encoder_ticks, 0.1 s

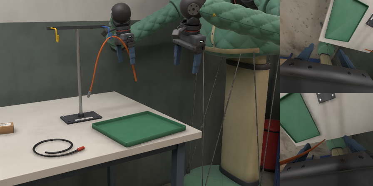R joints 59 14 -61 100 68 -112 72, 701 110 1044, -9 5 -99, 5 -100 -6, 110. L joints 29 68 -21 112 88 -102 44, 642 489 1075, -6 -23 -97, 21 -96 21, 80. Torso joints 784. Camera 1306 1456 1272, -43 -87 -25, -89 45 0
2723,2203,1356,3183,2817,779,2864,110,2374,2817,1810,3319,3050,889,2546,80,784

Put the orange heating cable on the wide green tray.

2723,2202,1354,3183,2816,778,2865,110,2372,2818,1811,3318,3051,890,2544,80,784
